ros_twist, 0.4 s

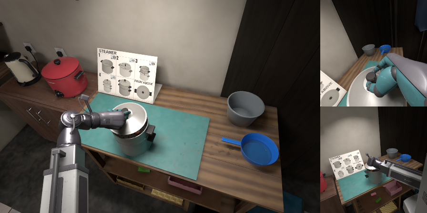R 571 368 275, 70 32 -64, 41 -91 0, 8, tips 15 27 122, 15 67 123, 7 33 70, -8 29 64, -17 31 56. Base. Camera 319 -100 889, 46 45 -77, 63 -77 -7

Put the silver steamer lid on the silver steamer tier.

twist: {linear: {x: -0.005, y: -0.013, z: -0.006}, angular: {x: 0.00, y: -0.01, z: 0.02}}
gripper: {position: 0.000}
thumb: {thumb_x: 0.000, thumb_y: 0.000, thumb_z: 0.000}
index: {index_x: 0.000, index_y: 0.000, index_z: 0.000}
middle: {middle_x: 0.000, middle_y: 0.000, middle_z: 0.000}
ring: {ring_x: 0.000, ring_y: 0.000, ring_z: 0.000}
little: {little_x: 0.000, little_y: 0.000, little_z: 0.000}
cmd_vel: {linear: {x: 0.000, y: 0.000}, angular: {z: 0.000}}
